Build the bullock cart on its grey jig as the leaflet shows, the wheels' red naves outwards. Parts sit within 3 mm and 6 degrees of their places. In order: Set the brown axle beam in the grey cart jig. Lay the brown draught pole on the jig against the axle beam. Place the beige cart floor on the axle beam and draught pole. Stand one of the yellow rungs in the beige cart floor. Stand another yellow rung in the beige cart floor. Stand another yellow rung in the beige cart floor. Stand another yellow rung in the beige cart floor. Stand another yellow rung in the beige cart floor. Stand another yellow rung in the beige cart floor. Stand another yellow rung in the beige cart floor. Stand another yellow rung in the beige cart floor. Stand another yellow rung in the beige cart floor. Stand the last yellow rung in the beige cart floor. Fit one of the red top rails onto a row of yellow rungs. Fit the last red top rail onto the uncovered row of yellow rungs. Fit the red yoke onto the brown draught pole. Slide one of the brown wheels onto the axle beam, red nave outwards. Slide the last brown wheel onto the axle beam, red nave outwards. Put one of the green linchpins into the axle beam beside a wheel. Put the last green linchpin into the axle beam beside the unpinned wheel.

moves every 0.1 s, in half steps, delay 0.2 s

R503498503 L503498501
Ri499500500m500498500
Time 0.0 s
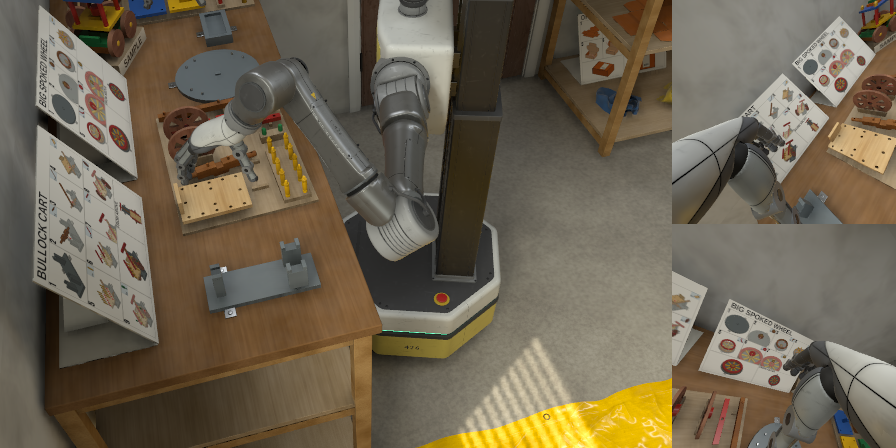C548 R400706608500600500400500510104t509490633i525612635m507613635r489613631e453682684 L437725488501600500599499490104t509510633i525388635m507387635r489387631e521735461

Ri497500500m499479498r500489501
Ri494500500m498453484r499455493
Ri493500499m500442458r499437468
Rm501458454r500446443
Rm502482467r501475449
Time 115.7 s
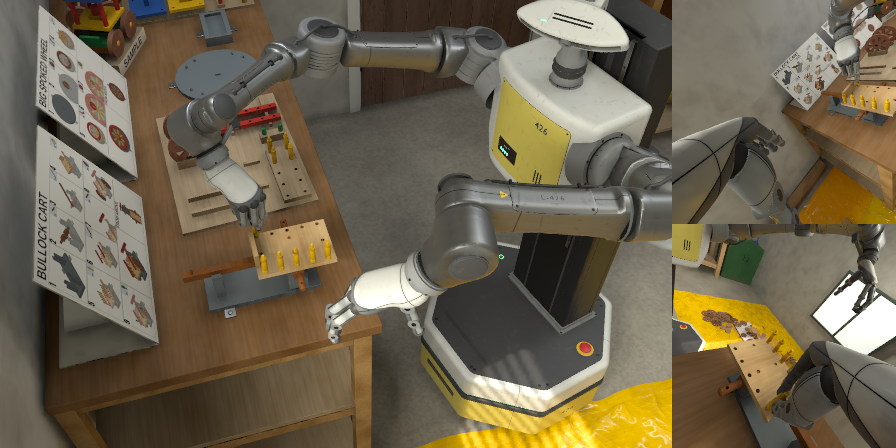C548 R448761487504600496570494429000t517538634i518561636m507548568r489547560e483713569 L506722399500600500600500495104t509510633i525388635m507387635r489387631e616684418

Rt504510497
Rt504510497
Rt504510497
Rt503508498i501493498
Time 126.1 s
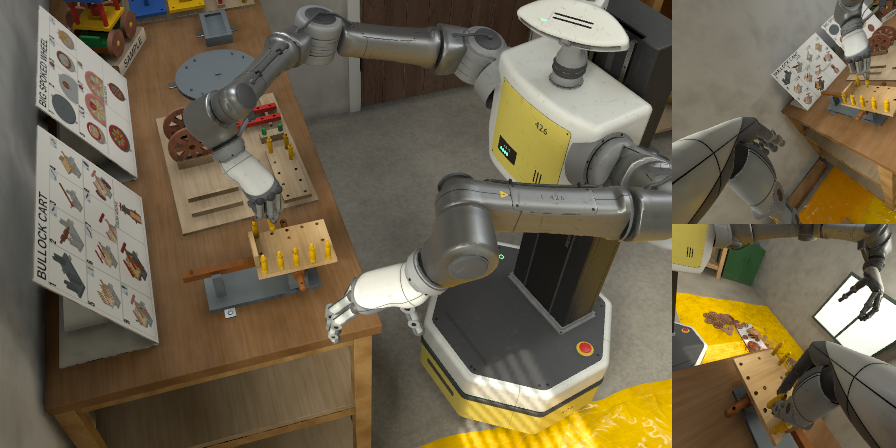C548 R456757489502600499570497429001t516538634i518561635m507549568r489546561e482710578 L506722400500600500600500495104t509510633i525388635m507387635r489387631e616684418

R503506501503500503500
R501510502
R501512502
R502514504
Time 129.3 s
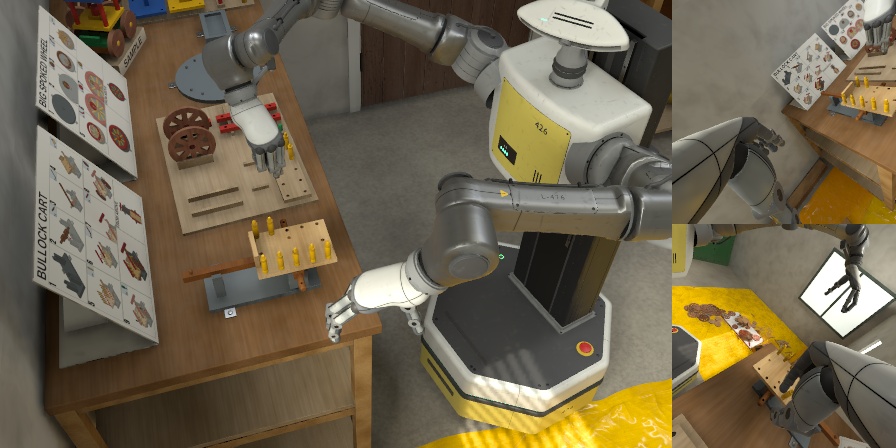C548 R458742516499600501546501411012t515531634i517570636m507547580r489543571e488697611 L506722400500600500600500495104t509510633i525388635m507387635r489387631e616684418

R508512617497542497500e551504624
R509522614497542499500e557512617
R508532610497542499500e562518610
R508548606497540499500e564524599
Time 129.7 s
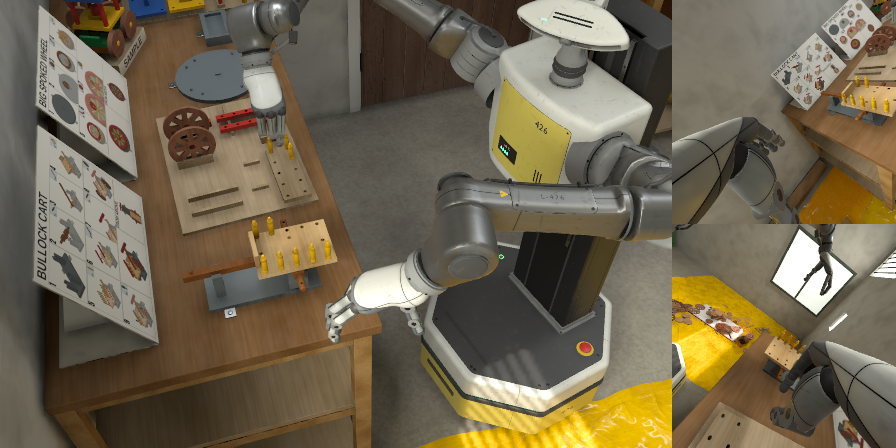C548 R459745540500600498516498401012t515531634i517570636m507547580r489543571e499697639 L506722400500600500600500495104t509510633i525388635m507387635r489387631e616683418

R508564597496538500500
R509582584496536502500
R507598565498530501500
R505596541500524500500
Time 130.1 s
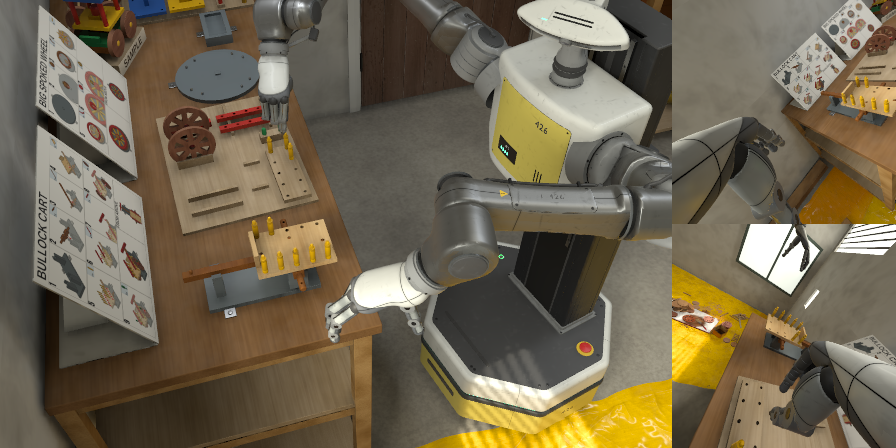C548 R461758561499600495487495401012t515531634i517570636m507547580r489543571e513704659 L506722400500600500600500495104t509510633i525388635m507387635r489387631e615684418

R503580523500516500500
R501558508499508503500
R503542501499504503500
R504530500
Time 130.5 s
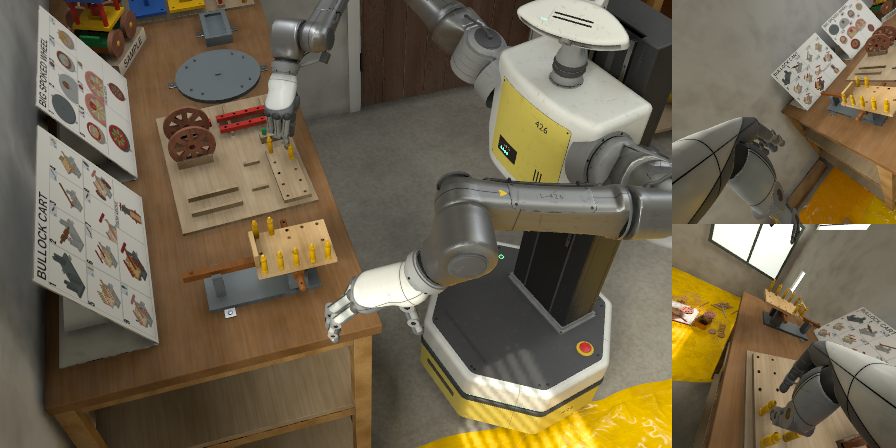C548 R461776567499600495475495403012t515531634i517570636m507547580r489543571e517708664 L506722400500600500600500495104t509510633i525388635m507387635r489387631e615684418

R503520501
R502512499
hold
hold
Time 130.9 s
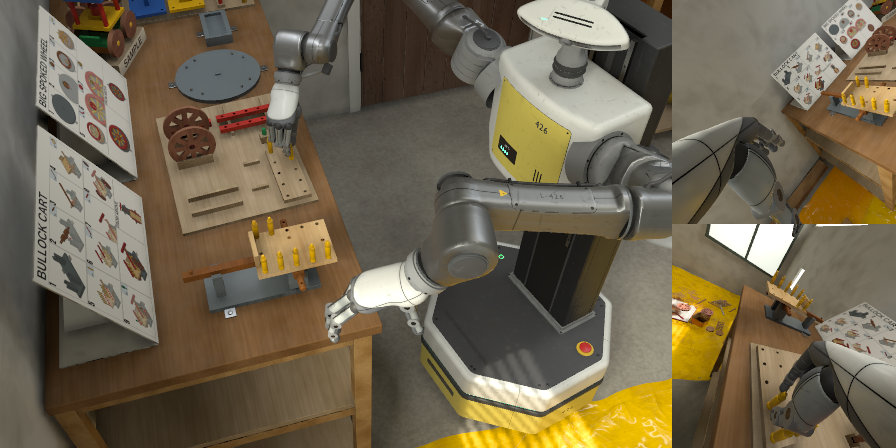C548 R461781567498600495474494404012t515531634i517570636m507547580r489543571e516709664 L506722400500600500600500495104t509510633i525388635m507387635r489387631e615684418

hold
hold
hold
hold
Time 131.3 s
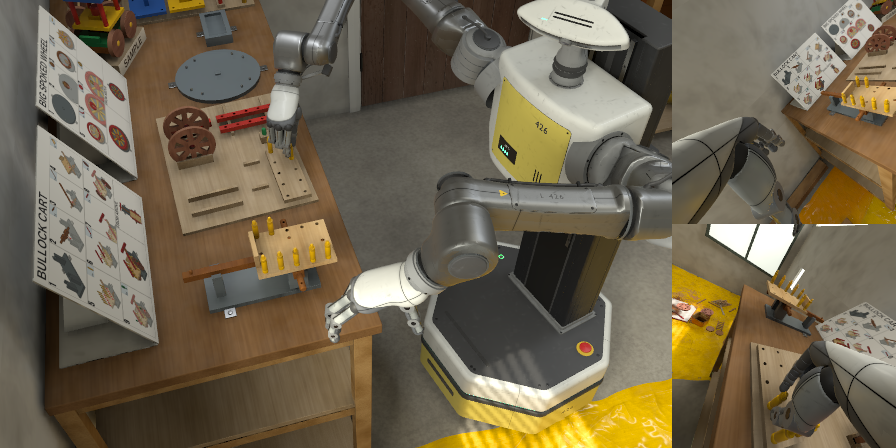C548 R461781567498600495474494404012t515531634i517570636m507547580r489543571e516709664 L506722400500600500600500495104t509510633i525388635m507387635r489387631e615684418

hold
R502496499t501503500i500496500
Rt501504500i500495500
R502496499t501504500i500495500
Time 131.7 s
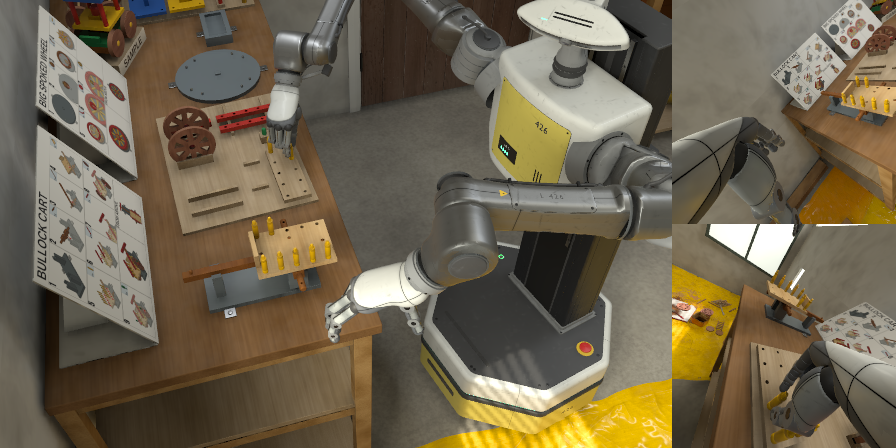C548 R461781567498600495474494404011t515531634i517570636m507547580r489543571e516709664 L506722400500600500600500495104t509510633i525388635m507387635r489387631e615684418

Rt500504500i500494500
Rt501503500i501495500
Rt501503500i501494500
Rt501504500
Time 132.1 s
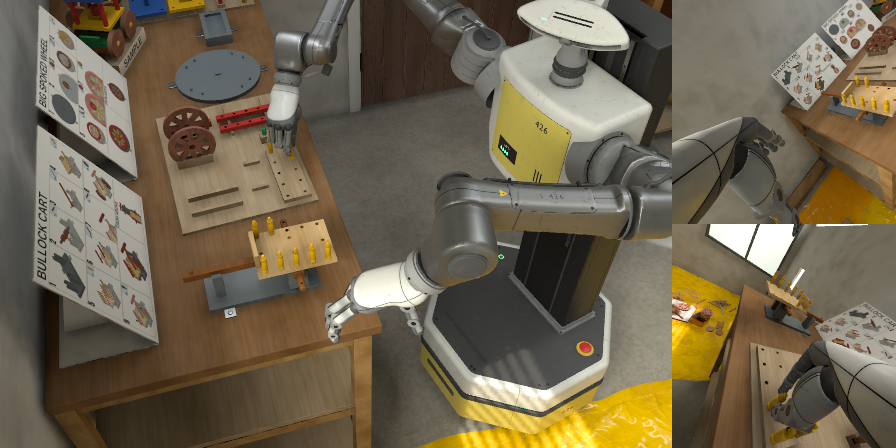C548 R461781567498600495474494404003t516536634i517563636m507547580r489543571e516709664 L506722400500600500600500495104t509510633i525388635m507387635r489387631e615684418

Rt500503499i500496498m500500499
Rt500507498i501492497m500500497r500500497
Rt501509497i502490496m500500496
R503496501t501510497r500500497
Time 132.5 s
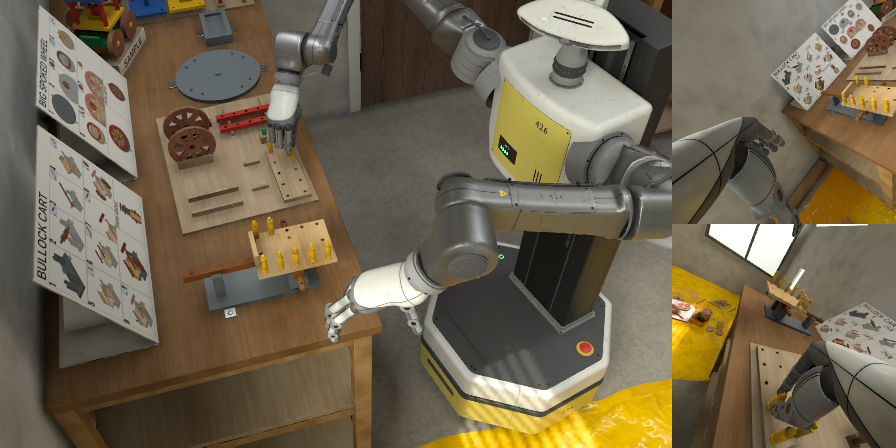C548 R461781567498600495474494404001t516537634i517561635m507547579r489543571e516709664 L506722400500600500600500495104t509510633i525388635m507387635r489387631e615684418

R503486501t501510497m500500497r500500497
R502474499t501510497m500500497r500500497
R502462499t501510497m500500497r500500497
R503454497t501510497i501490497m500500497r500501497
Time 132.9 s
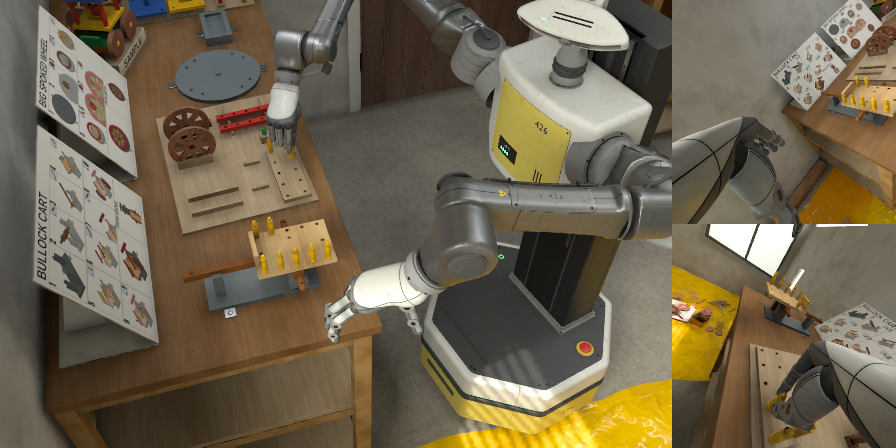C548 R461778567498600494474494404000t516537634i518561635m507547575r489544566e516708664 L506722400500600500600500495104t509510633i525388635m507387635r489387631e615684418

R503446483
R504440461t501509497m500500497r500501497e480480474
R504440426
R505440397t501510497m500500497r500501498
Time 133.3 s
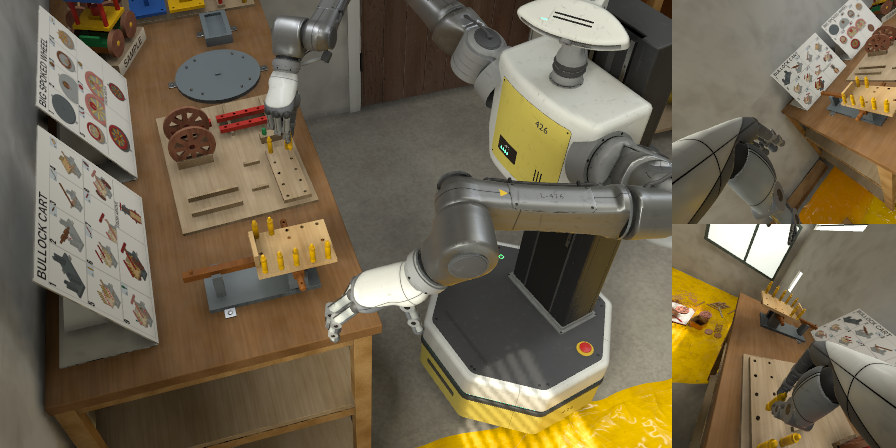C548 R461767563498600494474494404000t516537634i518560636m507547572r489545563e516706662 L506722400500600500600500495104t509510633i525388635m507387635r489387631e615684418

R505448379
R507456374t501510497i501491497m500501498r500502499
R507464372e439470398
R508468370e445468391
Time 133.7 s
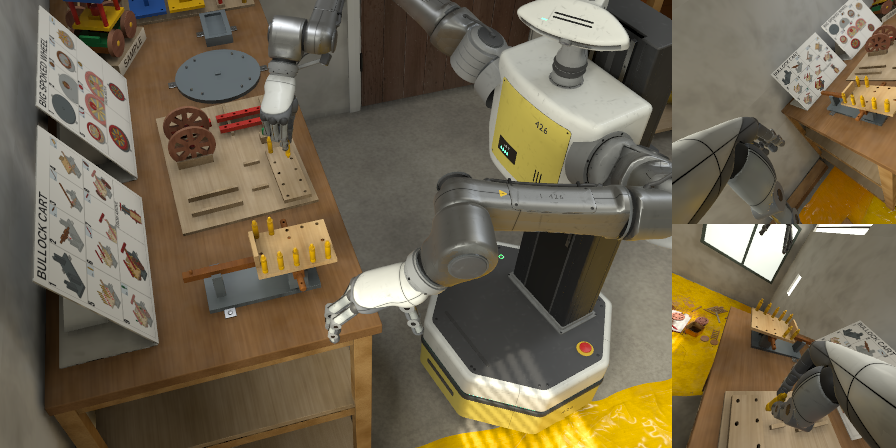C548 R462757539499600495474495404001t516537634i517560636m507548569r489546561e503700647 L506722400500600500600500495104t509510633i525388635m507387635r489387631e615684418

R507474368498500501500e449474385
R507480368e454482382
R506488375e464488385
R506496386e472494392
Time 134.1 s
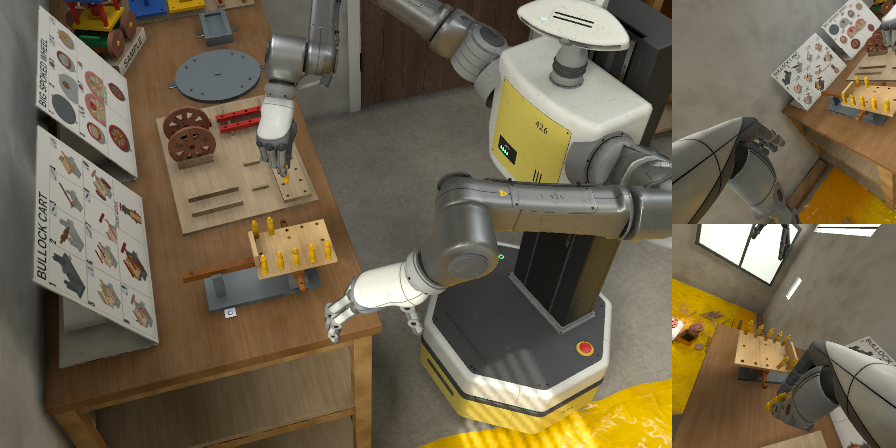C548 R463751511499600495474495404001t516537634i517560636m507549569r489547560e492694623 L506722400500600500600500495104t509510633i525388635m507387635r489387631e616683418

R506508414e480500417
R504518446
R500524476
R500524496
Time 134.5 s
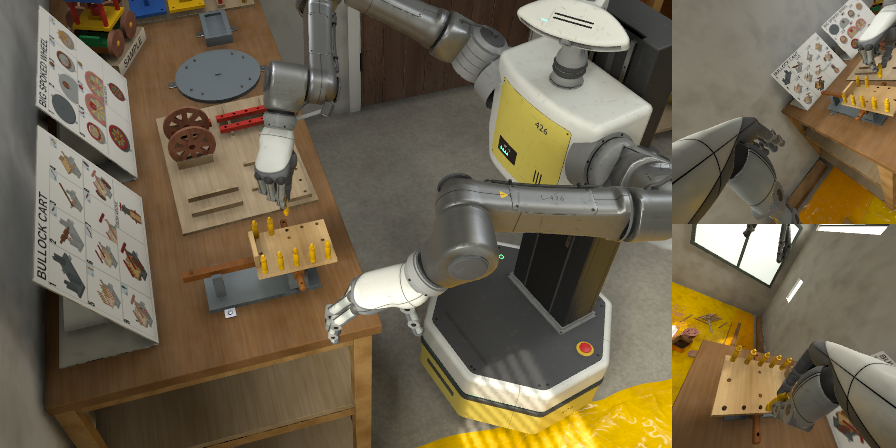C548 R464753492499600495474495404001t516537634i517560636m507549569r489547560e488693605 L506722399500600500600500495104t509510633i525388635m507387635r489387631e616684418

R500520504
R502514504
hold
R501500502
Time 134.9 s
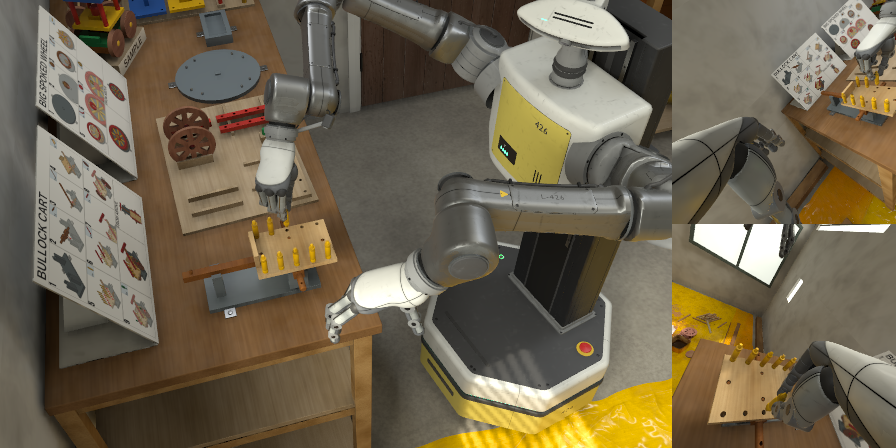C548 R463757491499600495474495404001t516537634i517560636m507549569r489547560e487695604 L506722400500600500600500495104t509510633i525388635m507387635r489387631e616684418

hold
hold
hold
hold
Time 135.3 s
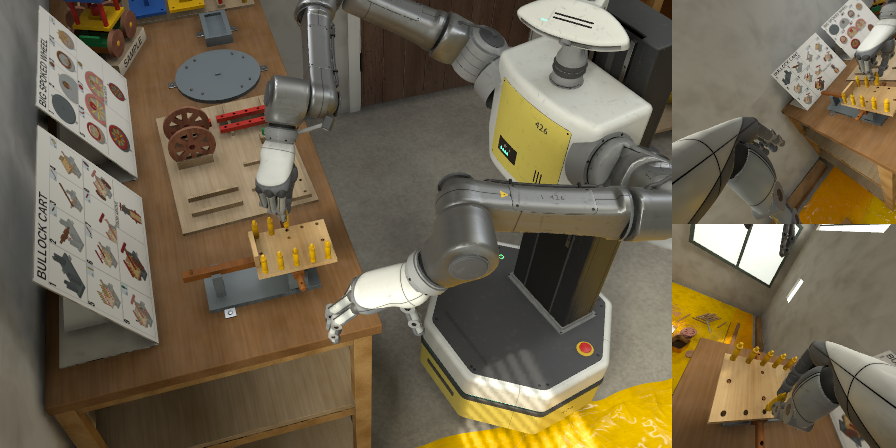C548 R463757491499600495474494404001t516537634i517560636m507549569r489547560e487695604 L506722400500600500600500495104t509510633i525388635m507387635r489387631e616684418

hold
R502500504
hold
hold
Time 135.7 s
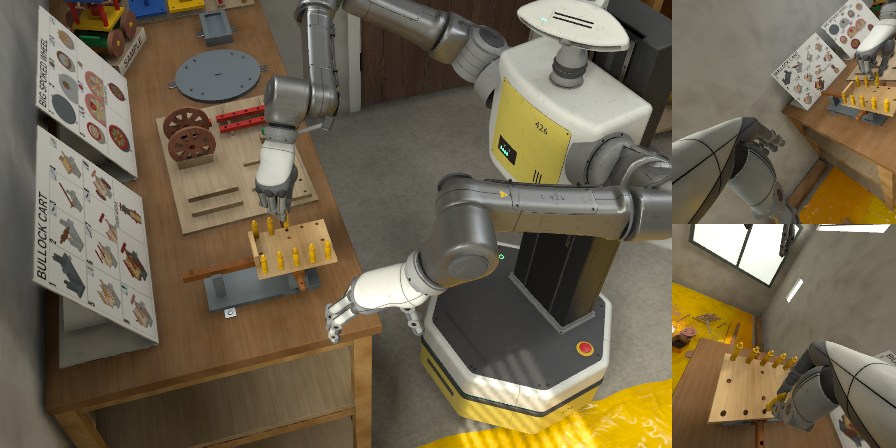C548 R463757491499600495474494404001t516537634i517560636m507549569r489547560e487696604 L506722400500600500600500495104t509510633i525388635m507387635r489387631e616684418

hold
R501502502499500498500
R499506503
R502510504
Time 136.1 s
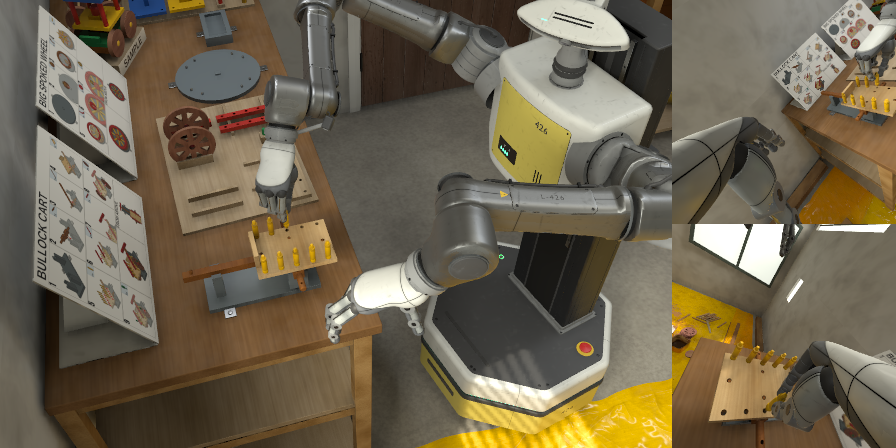C548 R463758491499600494474494404001t516537634i517560636m507549569r489547560e487696605 L506722400500600500600500495104t509510633i525388635m507387635r489387631e616684418

R502512504
R501514502
R501512502
R503508501
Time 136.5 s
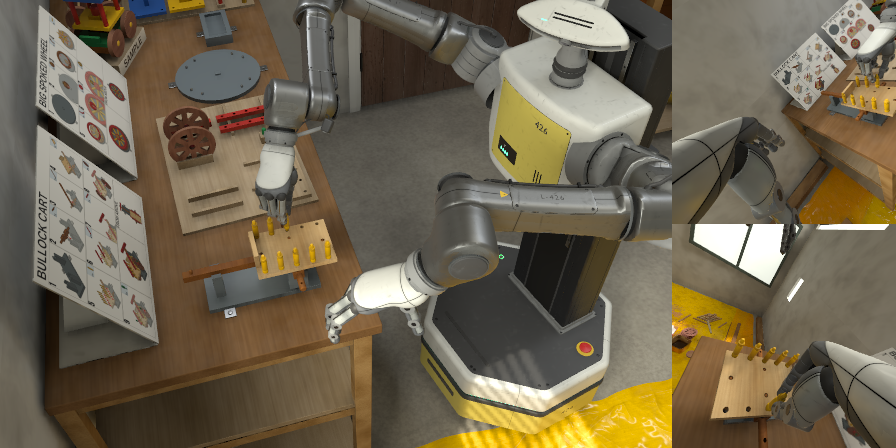C548 R463760491499600494474494404001t516537634i517560636m507549569r489547560e486697605 L506722400500600500600500495104t509510633i525388635m507387635r489387631e616684418

hold
hold
hold
Rt501505499i501495499
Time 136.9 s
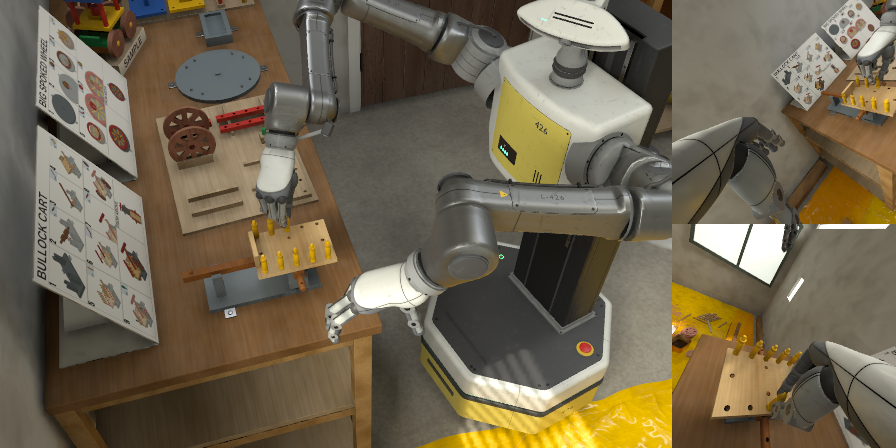C548 R463762491499600494474494404001t516537634i517560636m507549569r489547560e486698605 L506722400500600500600500495104t509510633i525388635m507387635r489387631e616684418

Rt500501500i500499500
Rt500499500i500501500
hold
Rt500499500i500501500
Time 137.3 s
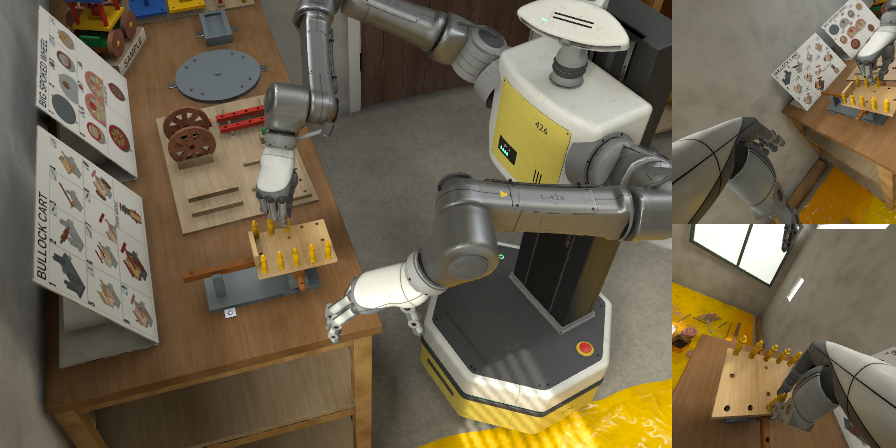C548 R463762491499600494474494404003t516536634i517561636m507548569r489547560e486698605 L506722400500600500600500495104t509510633i525388635m507387635r489387631e616684418

Rt500499500i500501500
Rt499495499i499506499m500500501
Rt499494500i499509499m500499505r500498505
Ri499507500m500500505r500497507
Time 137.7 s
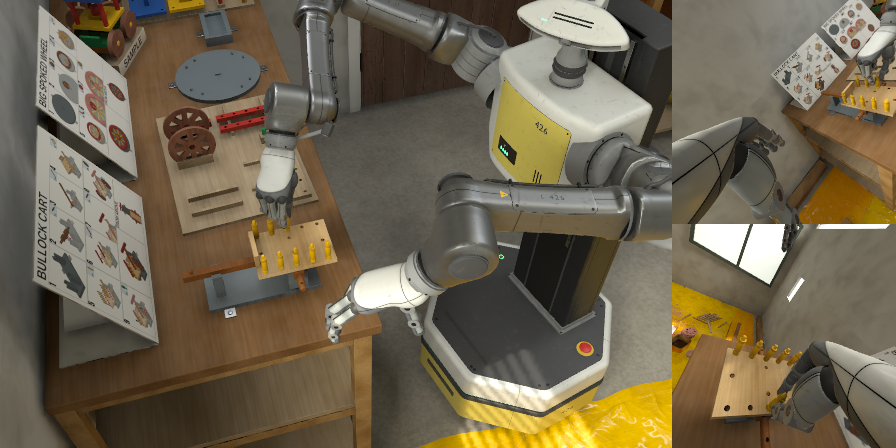C548 R463762491499600494474494404006t516534634i517563636m507549569r489547560e486698605 L506722400500600500600500495104t509510633i525388635m507387635r489387631e616684418

Rt500498500m500501505r500497507
R501492502t500501500m500501504r500499506
R501480502m500500502
R501462508m500500502
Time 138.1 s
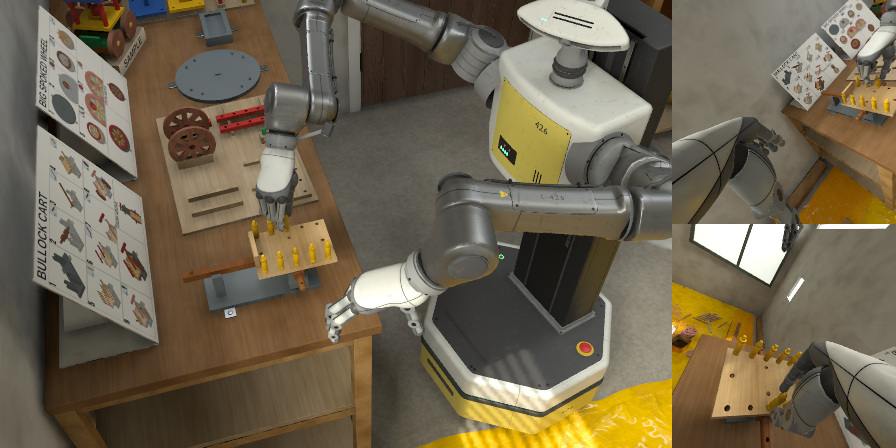C548 R463761491499600494474494404014t515530634i516571636m507549575r489543568e486698605 L506722400500600500600500495104t509510633i525388635m507387635r489387631e616684418

R499448518m500500502r500500501
R494444544e515480533
R488446576m500500502e520484559
R482456602e523496582
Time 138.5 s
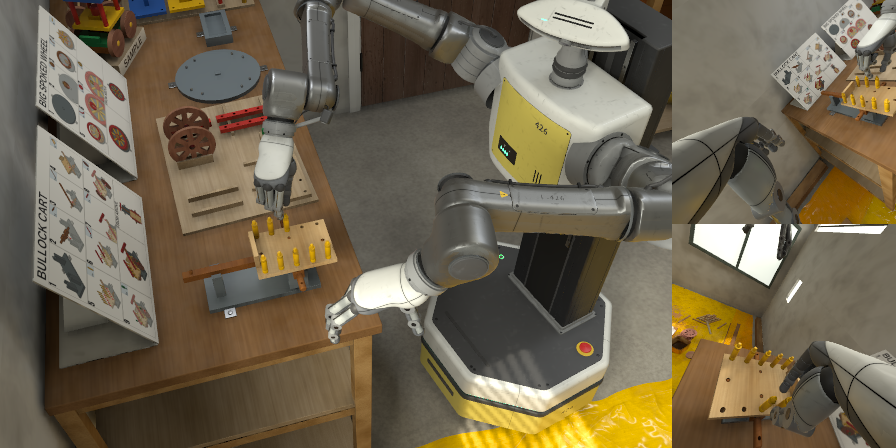C548 R462752495499600494474494404012t515531634i516570636m507548577r489544571e488694609 L506722399500600500600500495104t509510633i525388635m507387635r489387631e616684418

R479472621e528508593
R478488628m500499501e532516597
R477498631e535520594
R477508631m500499501e537524589
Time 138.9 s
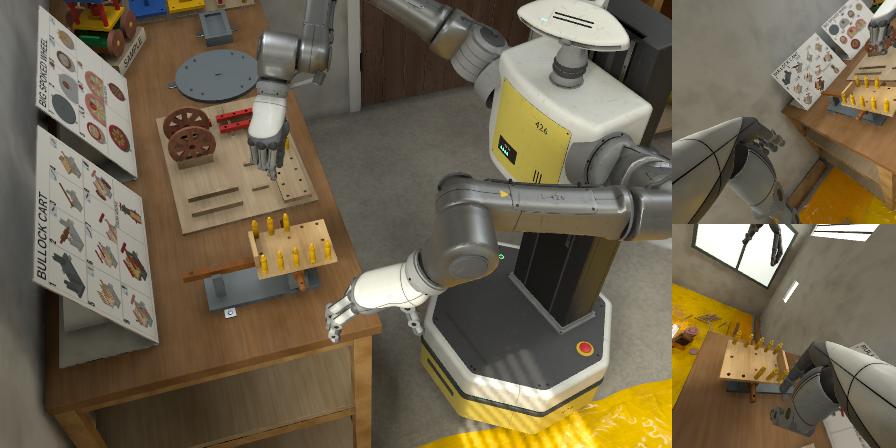C548 R458746522499600493474493404012t515531634i516570636m507548579r489544571e495695629 L506722400500600500600500495104t509510633i525388635m507387635r489387631e616684418

R477516631m500499501e539528583
R478526628e542526575
R477534626503500501500
R479544621
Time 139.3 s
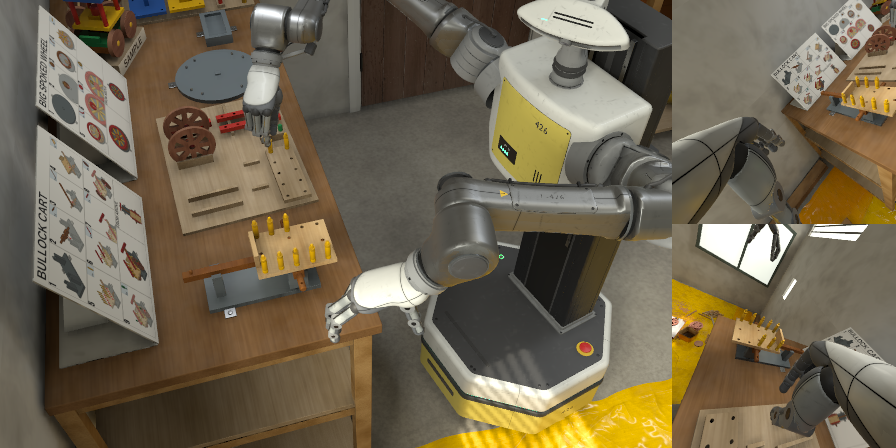C548 R453750549499600493474493404011t515531634i516570636m507547580r489544571e505700648 L506722400500600500600500495104t509510633i525388635m507387635r489387631e615684418

R481556614
R484566592
R491574563
R496574535
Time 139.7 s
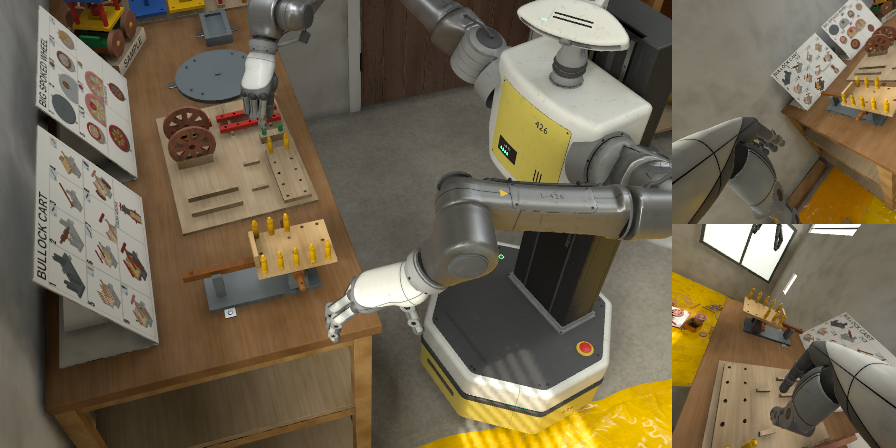C548 R449761569498600494474494404011t515531634i516570636m507547580r489544571e514706661 L506722400500600500600500495104t509510633i525388635m507387635r489387631e615684418

R499570513
R503558501
R504542498
R503528501
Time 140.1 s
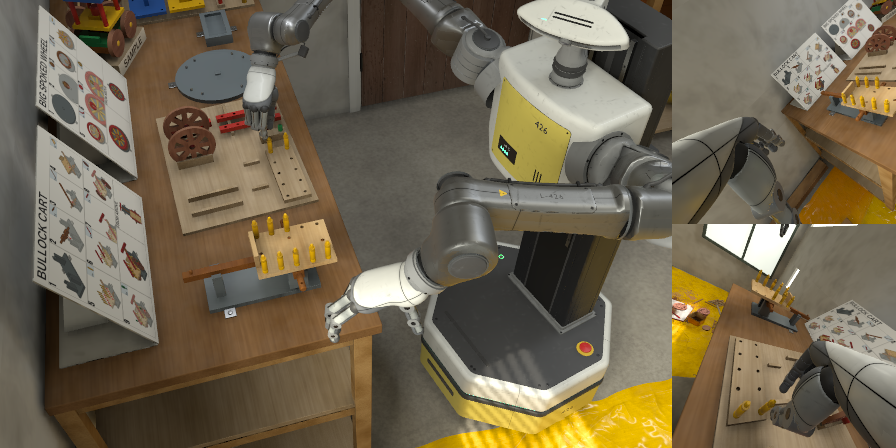C548 R448776573499600494474494404011t515531634i516570636m507547580r489544571e514709662 L506722400500600500600500495104t509510633i525388635m507387635r489387631e615684418

R503520501
R502512499
hold
hold
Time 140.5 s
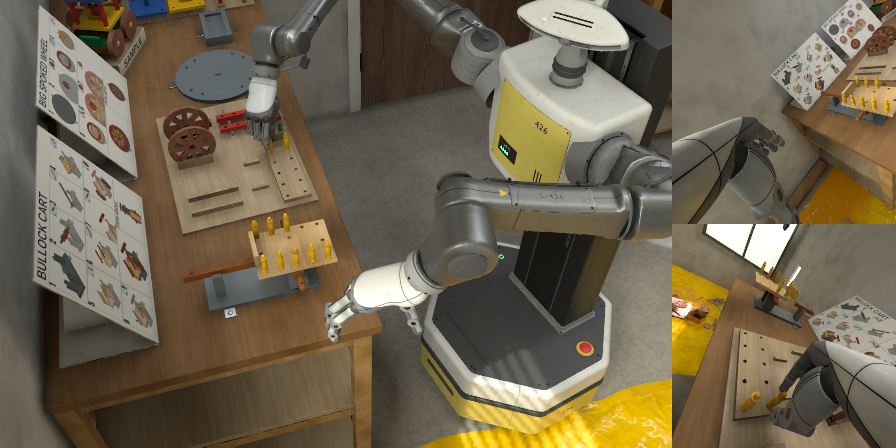C548 R448781573499600495474494404011t515531634i516570636m507547580r489544571e513710661 L506722400500600500600500495104t509510633i525388635m507387635r489387631e615684418

hold
hold
hold
R502496499
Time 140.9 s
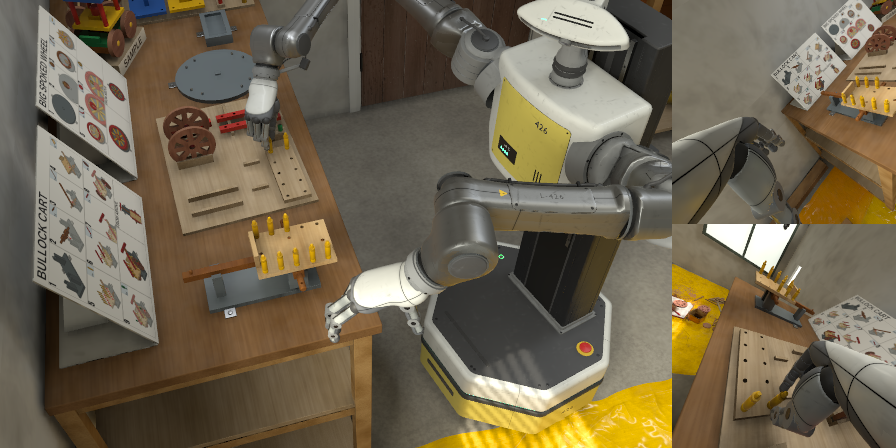C548 R448781573499600495474494404011t515531634i516570636m507547580r489544571e513710661 L506722400500600500600500495104t509510633i525388635m507387635r489387631e615684418

hold
hold
hold
R504498498t500502501i500495500
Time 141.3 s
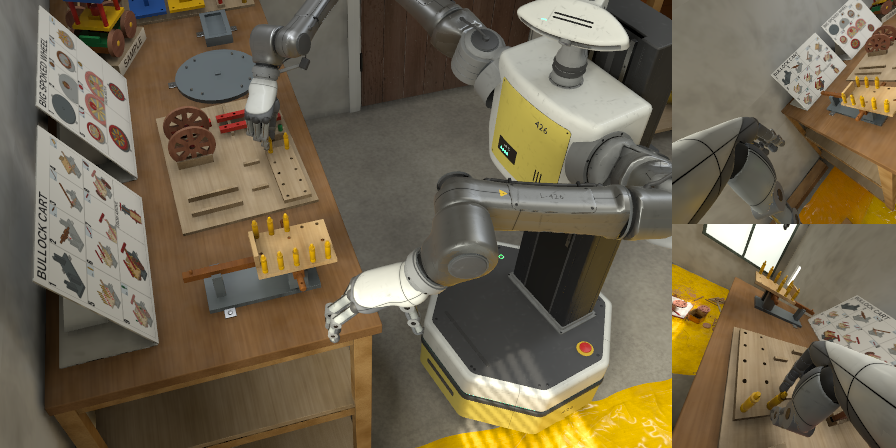C548 R448781573499600495474494404011t515531634i516570636m507547580r489544571e513710661 L506722400500600500600500495104t509510633i525388635m507387635r489387631e615684418

Rt501504501i501494500
Rt501505500i501494500
Rt501506500i501494500
Rt501506500i500494500
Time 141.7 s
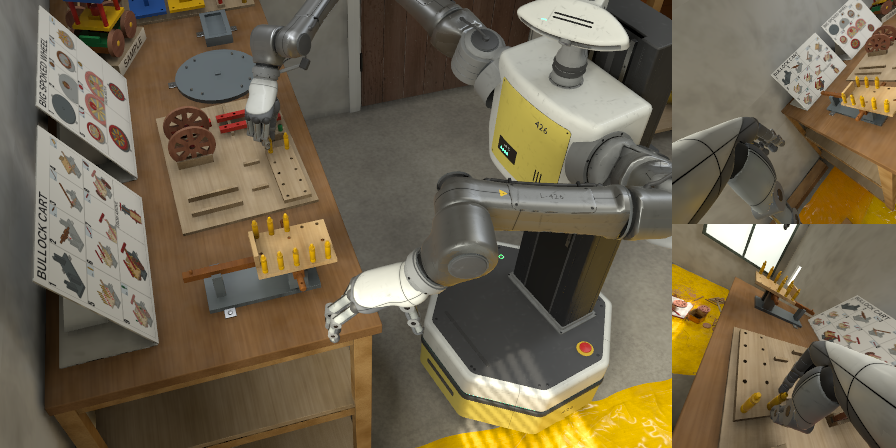C548 R448781573499600495474494404005t516534635i517565636m507547580r489544571e513710661 L506722400500600500600500495104t509510633i525388635m507387635r489387631e615684418

Rt501505500i501494500
Rt500503498i500495498
Rt501507497i502491496m500500498r500500498
Rt501511496i502489495m500500496r500500497
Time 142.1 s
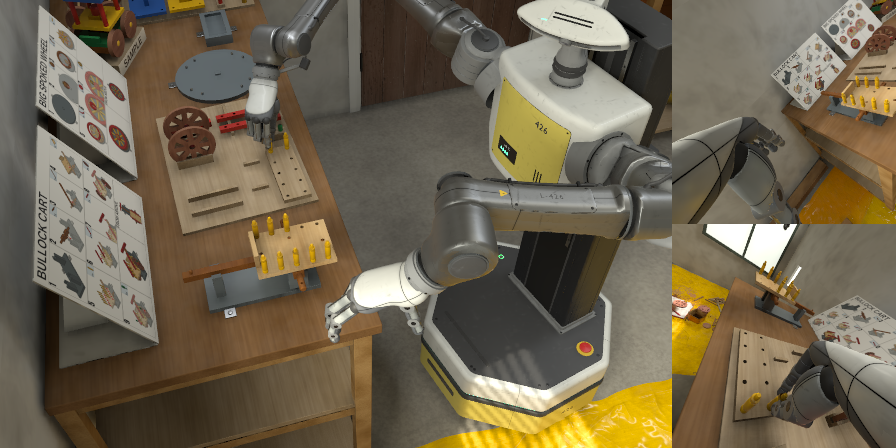C548 R448780573499600495474494404001t516537635i517562637m507547580r489544571e513710661 L506722400500600500600500495104t509510633i525388635m507387635r489387631e615684418

Rt501511497r500500497
Rt501511497i501491497m500500497r500500497
Rt501511497m500500497r500500497
Rt501511497m500500497r500500497
